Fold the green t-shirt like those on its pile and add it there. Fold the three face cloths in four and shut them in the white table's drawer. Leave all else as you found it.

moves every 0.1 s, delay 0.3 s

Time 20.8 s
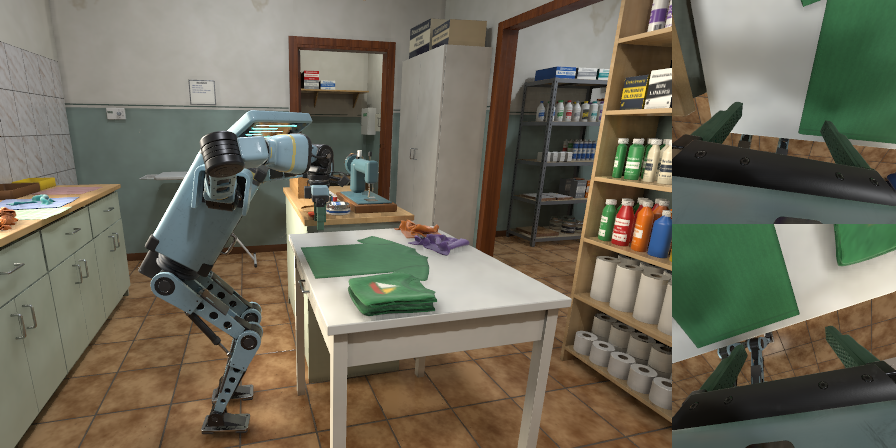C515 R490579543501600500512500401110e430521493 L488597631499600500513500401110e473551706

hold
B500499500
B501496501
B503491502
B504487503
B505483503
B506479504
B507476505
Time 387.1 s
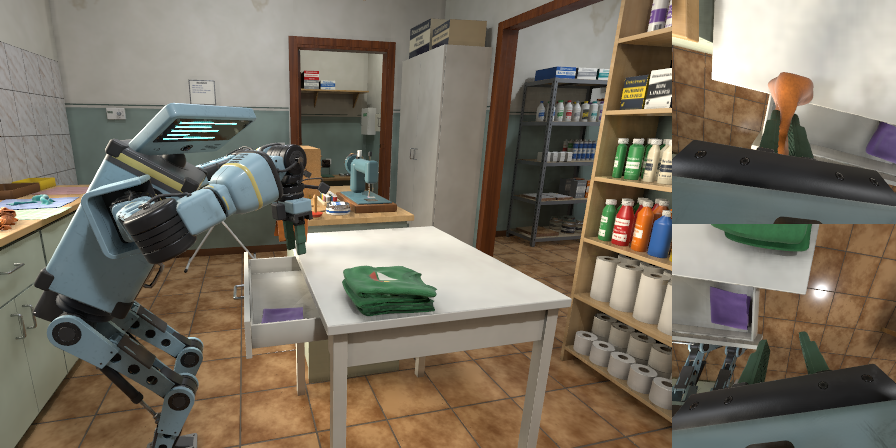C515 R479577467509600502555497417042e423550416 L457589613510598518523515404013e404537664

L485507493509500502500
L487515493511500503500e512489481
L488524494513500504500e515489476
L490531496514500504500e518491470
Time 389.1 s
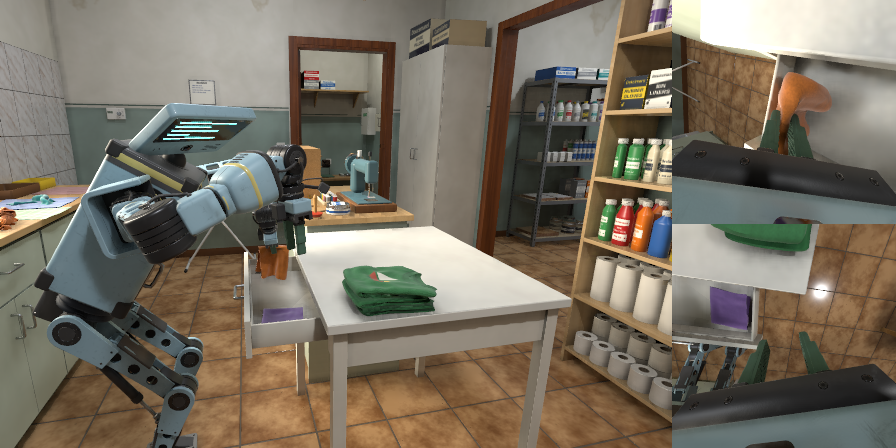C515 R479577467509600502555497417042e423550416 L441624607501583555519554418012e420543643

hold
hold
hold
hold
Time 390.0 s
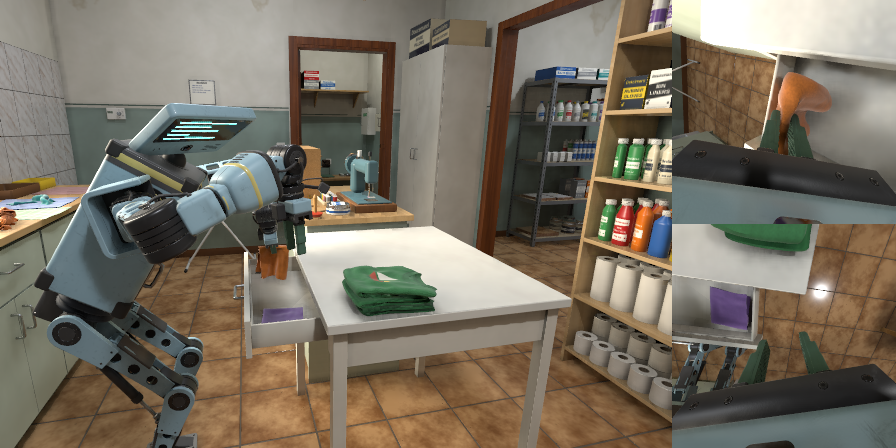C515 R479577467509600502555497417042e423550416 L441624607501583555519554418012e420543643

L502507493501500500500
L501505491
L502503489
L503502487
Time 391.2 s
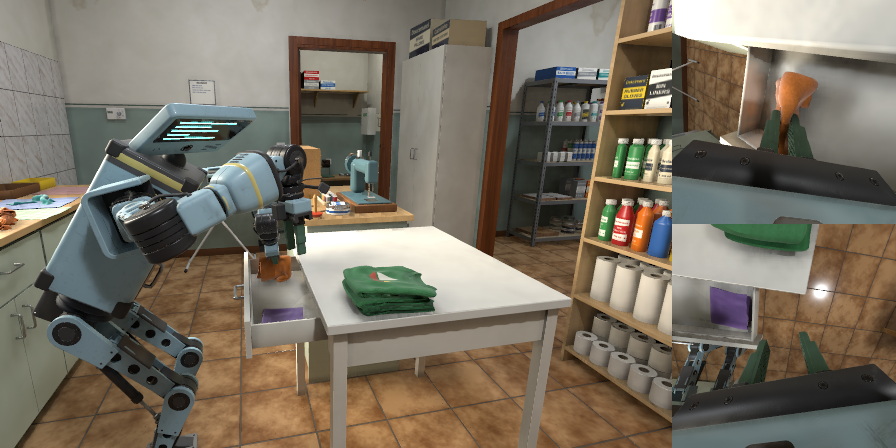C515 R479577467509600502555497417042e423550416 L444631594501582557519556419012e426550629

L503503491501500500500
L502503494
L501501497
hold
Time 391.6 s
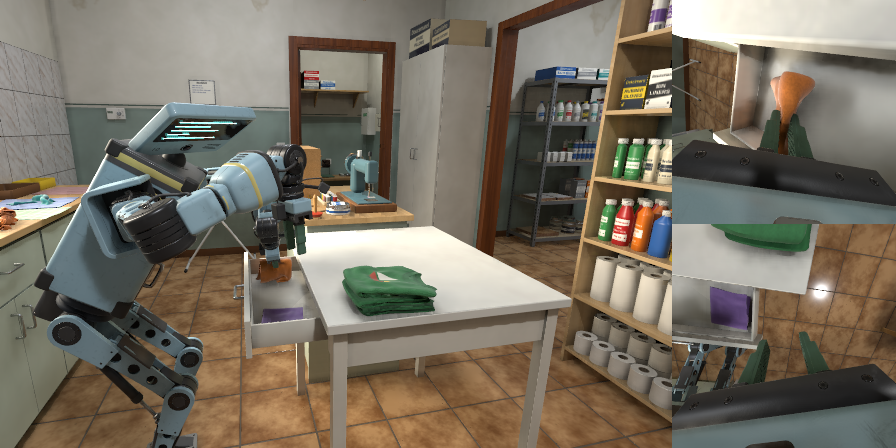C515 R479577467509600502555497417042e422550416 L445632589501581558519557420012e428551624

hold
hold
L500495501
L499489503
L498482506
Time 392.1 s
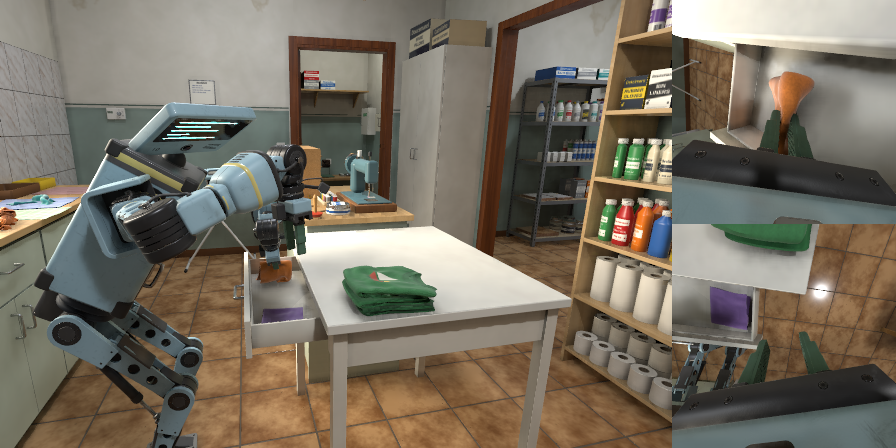C515 R479577467509600502555497417042e422550416 L445633588501581558519557420012e428552623

L498478508499500500500
L497478509
L497478511499499500500
L497479511
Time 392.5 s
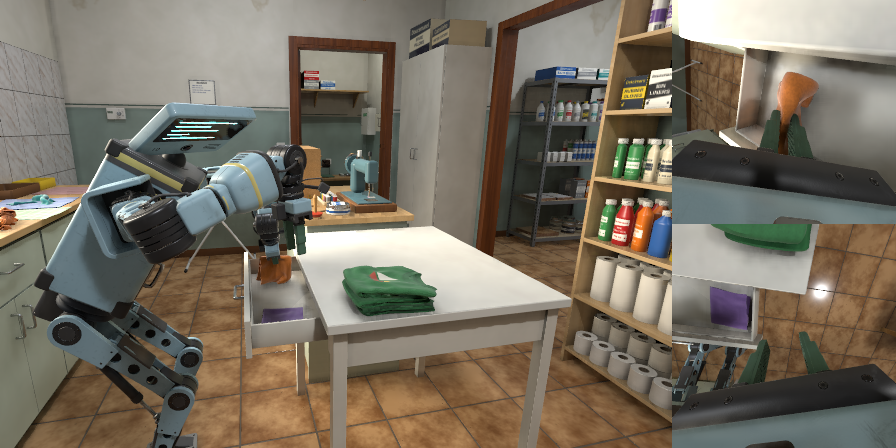C515 R479577467509600502555497417042e422550416 L445626590501582557519556419012e426547627

L497481512
L497481513500500500500e491478510
L496481514e489473510
L496480516e488477512
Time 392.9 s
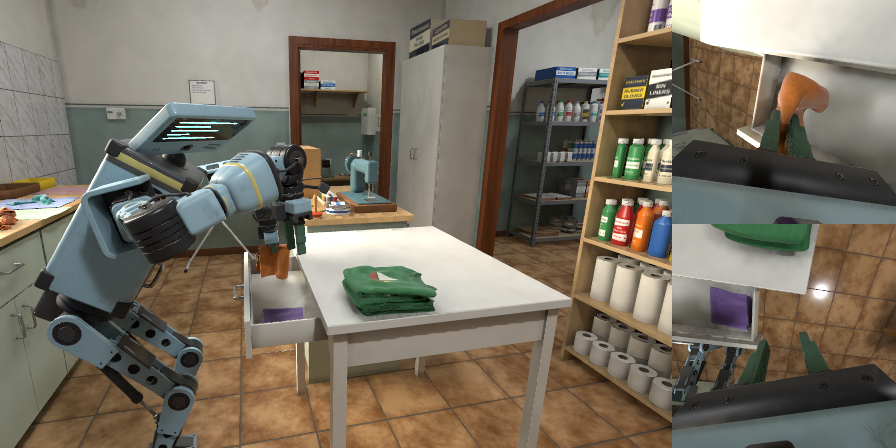C515 R479577467509600502555497417042e422550416 L444616595501583556519555419012e423541633

L496481518500500500500e487482516
L495484519
L495488520
L495493522
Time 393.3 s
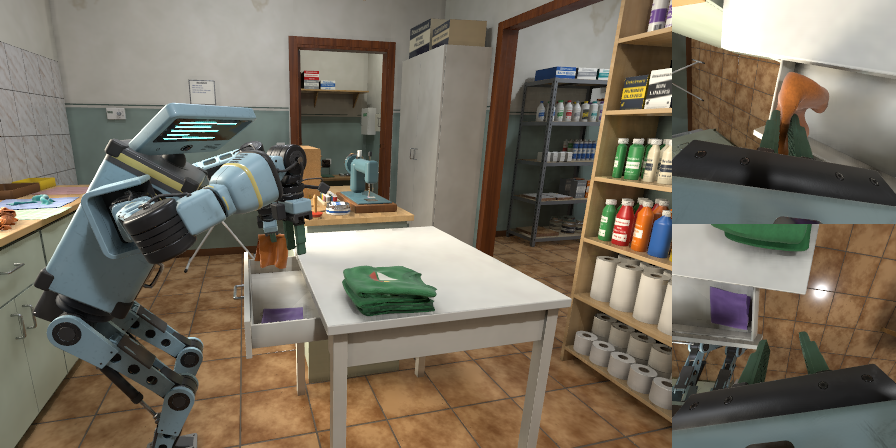C515 R479577467509600502555497417042e423550416 L442608602501583556519555419012e418531639

L495497524
L494500527
L493501529
L493501529
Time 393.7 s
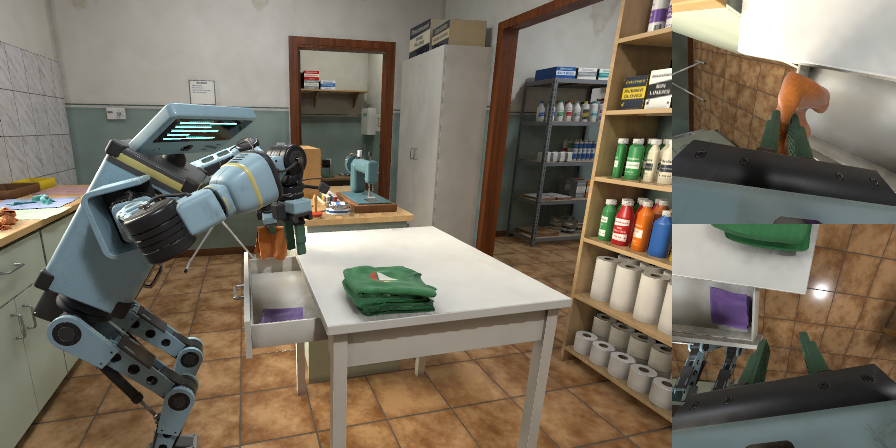C515 R479577467509600502555497417042e423550416 L440604612501583556519555418012e412529648

L493501528
L494502523
L496503516e490500511
L498507509501500500500e497500503
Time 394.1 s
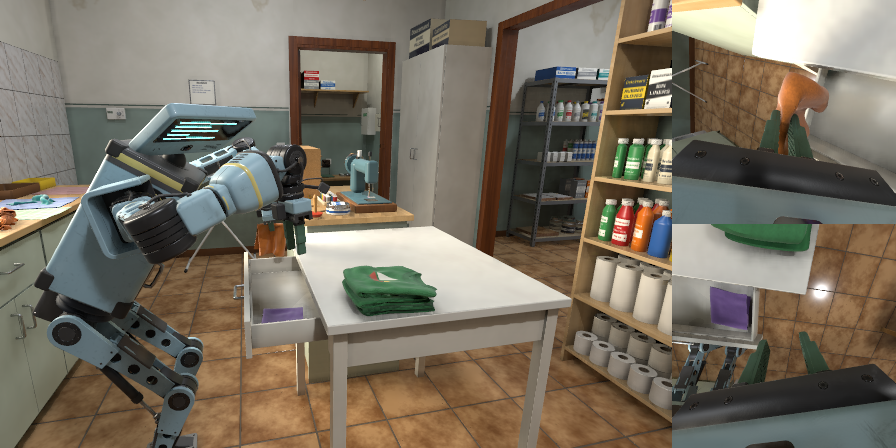C515 R479577467509600502555497417042e423550416 L437605625501583556519555419012e405529659

L499512503502500501500
L500520500503500501500
L501525500503500500500
L501525499503500500500
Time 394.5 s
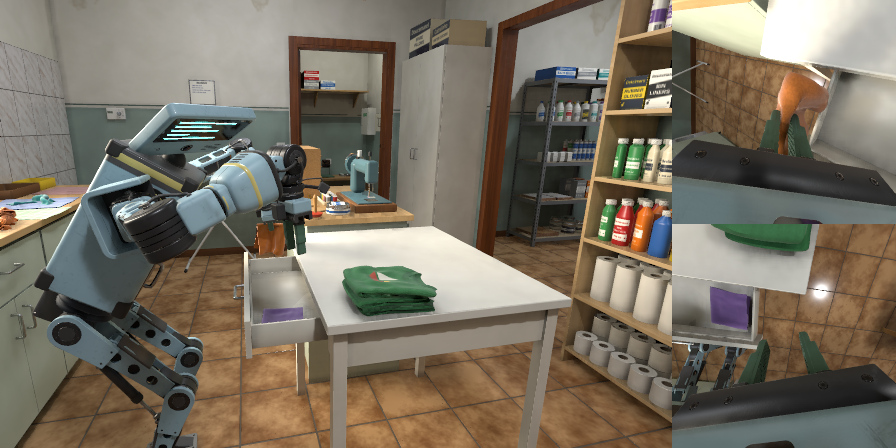C515 R479577467509600502555497417042e423550416 L435608630501582557519556419012e403530661

L501522497503500501500
L503519490503500501500
L504516484504500501500
L505513480504500501500
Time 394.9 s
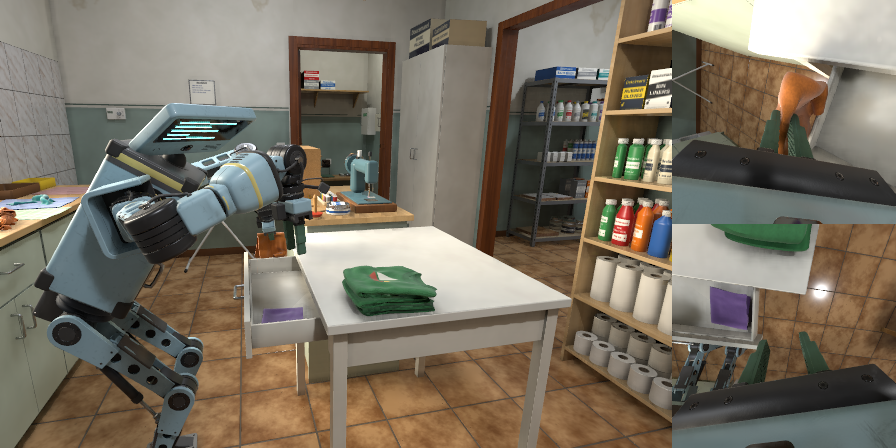C515 R479577467509600502555497417042e423550416 L436619629500579561519560422012e409537658

L505511477503500501500
L505510477503500500500
L505510479502500500500
L505509479502500501500
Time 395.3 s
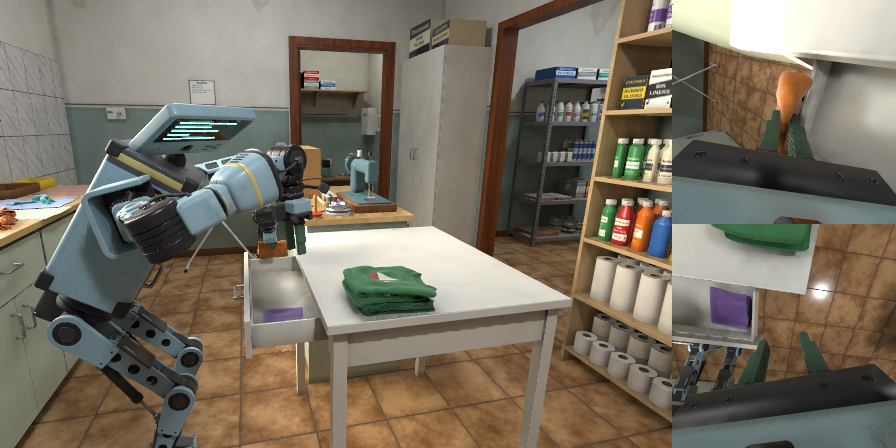C515 R479577467509600502555497417042e423550416 L438625621499576565518564425012e417542647

L505507479
L504505482501500500500e509504479
L503504487
hold
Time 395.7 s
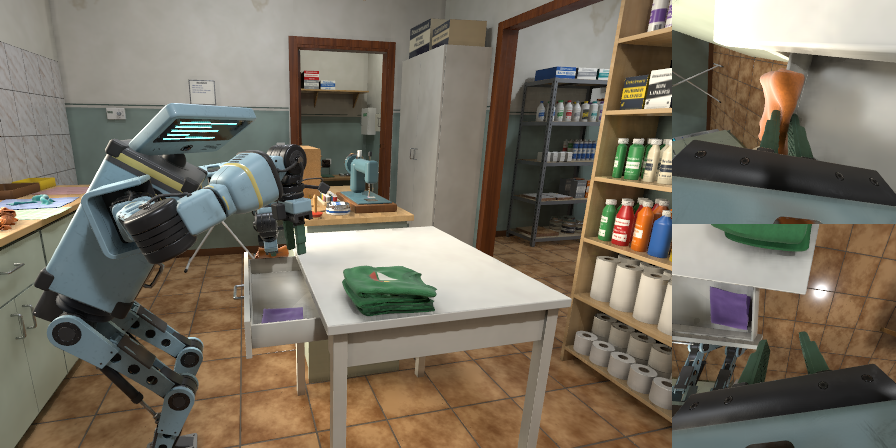C515 R479577467509600502555497417042e423550416 L440629611498574567517566427012e423547637

L500500499
L500500500
hold
L500500500501500500500
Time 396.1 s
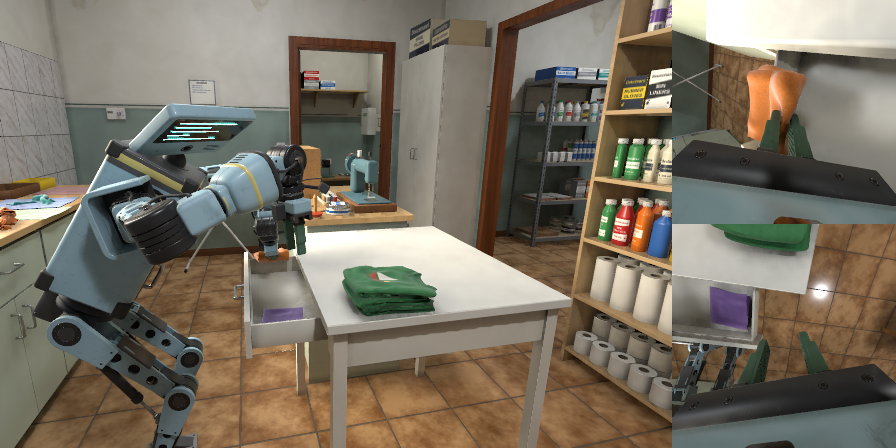C515 R479577467509600502555497417042e423550416 L441630608498574567517567428012e424547634

L500500500
L501502498
L501505497
L502507495
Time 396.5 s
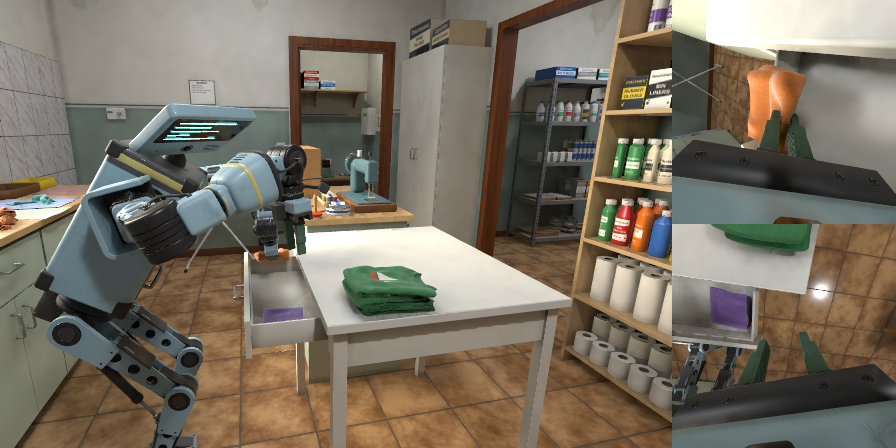C515 R479577467509600502555497417042e423550416 L441630608498573568517567428012e424547633

L502509493500501500500
L502510491
L502509491
L503509491
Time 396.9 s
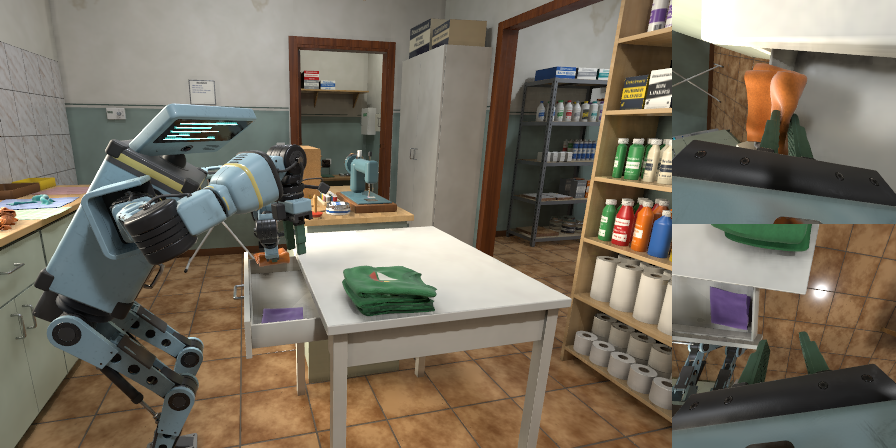C515 R479577467509600502555497417042e423550416 L441633605498573568517567428012e426550631

L503509491
L502509490499500500500
L502508490498500500500
L503507489
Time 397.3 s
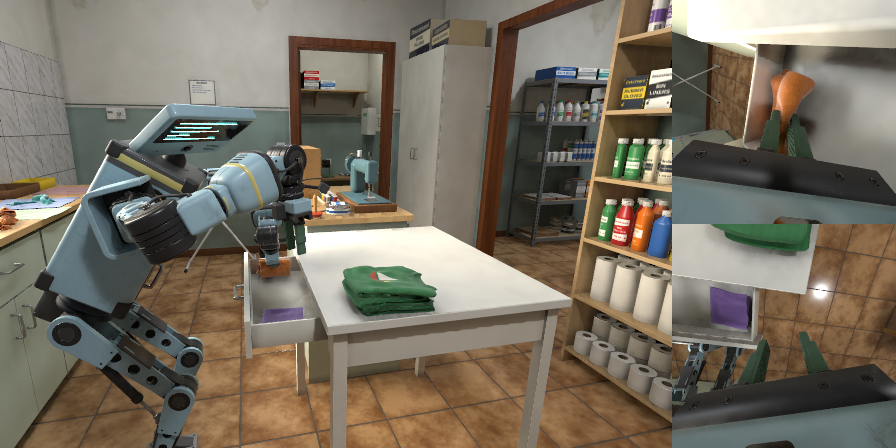C515 R479577467509600502555497417042e423550416 L442637601499573568517567428012e427553627

L503506488498500499500
L503505488
L503504488498500500500
L503504488498500500500
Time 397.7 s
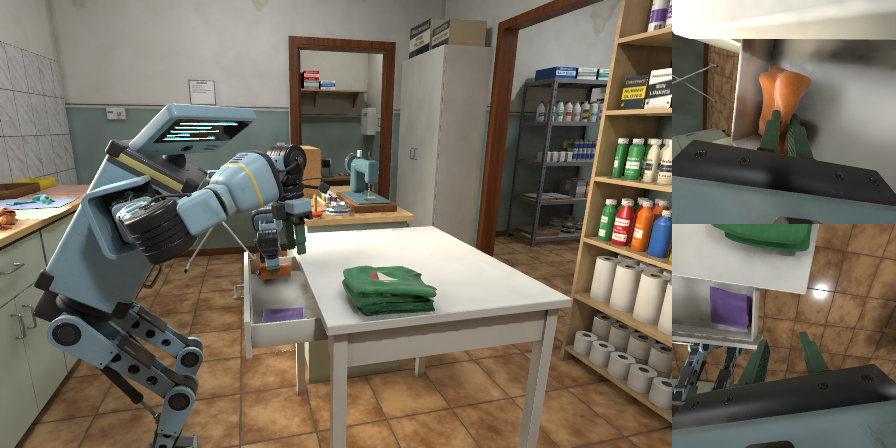C515 R479577467509600502555497417042e423550416 L444640596499575566517565426012e428556623

L503504488498501499500
L503503487498501499500
L503502487498500500500
L502501489
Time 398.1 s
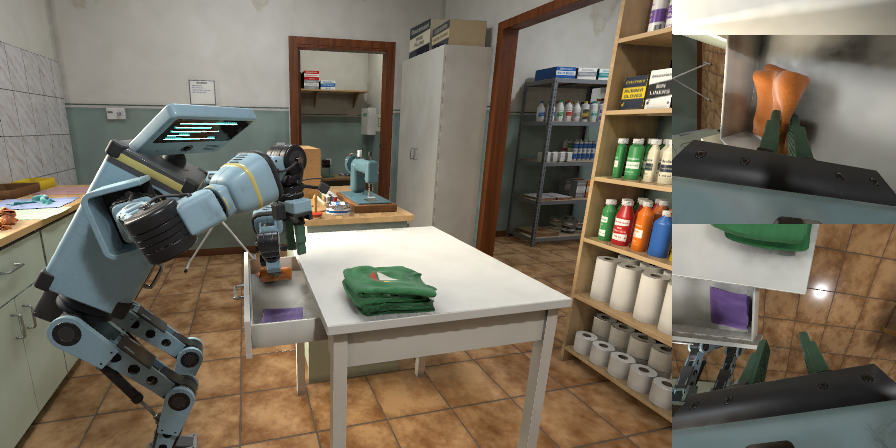C515 R479577467509600502555497417042e423550416 L445642591500577564517563424012e429558620

L501501493499500500500
L501500497
L501500499
hold
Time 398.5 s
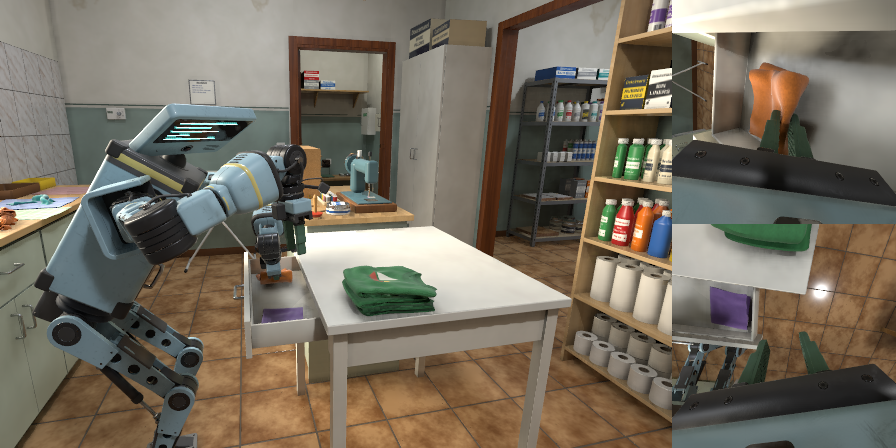C515 R479577467509600502555497417042e423550416 L446643586500578562517561423012e429559617

hold
L501499498498500499529
L501498496497500499500
L501498497498500499500
hold
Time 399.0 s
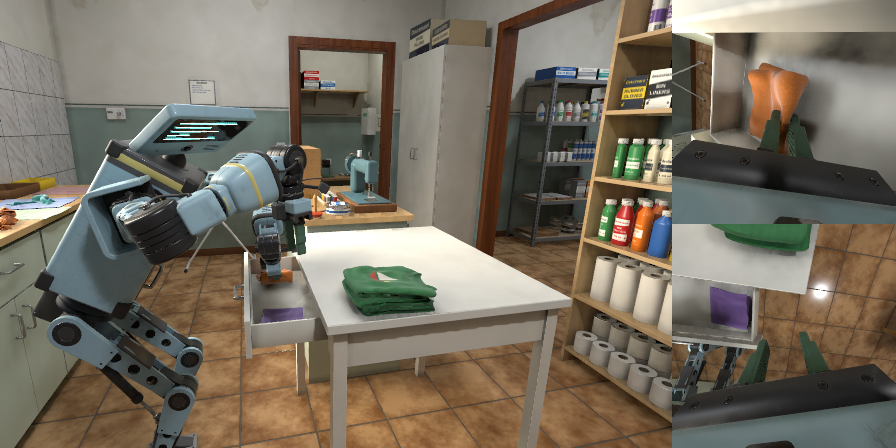C515 R479577467509600502555497417042e423550416 L446643586500579562518561423014e429559617

hold
hold
hold
hold
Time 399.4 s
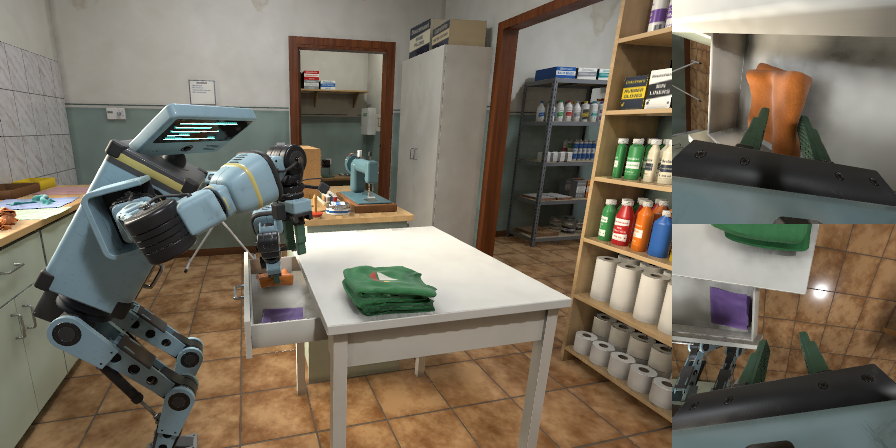C515 R479577467509600502555497417042e423550416 L446642585501580560518559421041e429559617

L502500492499500500500
L504500484
L505498477498500500500
L506496474497500499500
L506494481495500499500
L504492490493500499500
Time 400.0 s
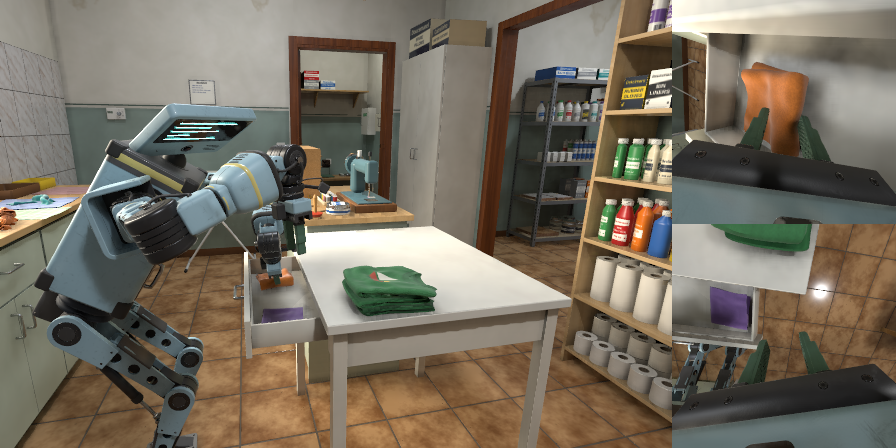C515 R479577467509600502555497417042e423550416 L447642580501581559518558420041e429560613

L504485497490500498500
L503478501488500497500
L502474502487500497500
L502472503487500497500
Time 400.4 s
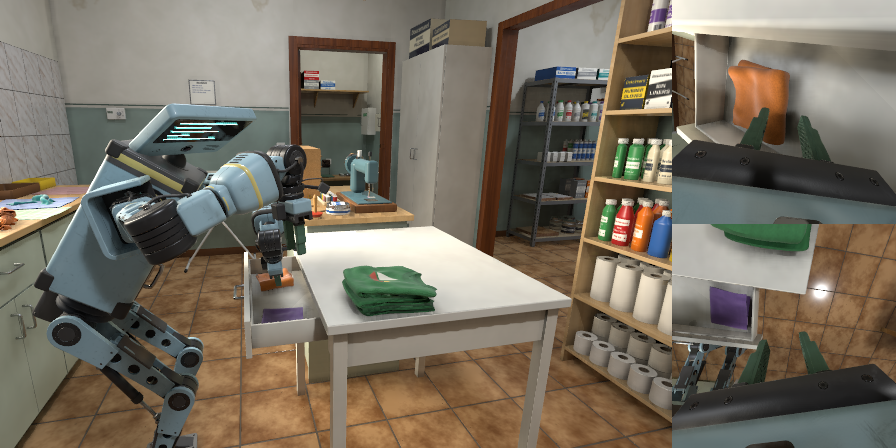C515 R479577467509600502555497417042e423550416 L450639573502586551519550416041e429557614

L502473504489500497500
L501476506491500498500
L501478508492500499500e491485524
L501479509493500499500
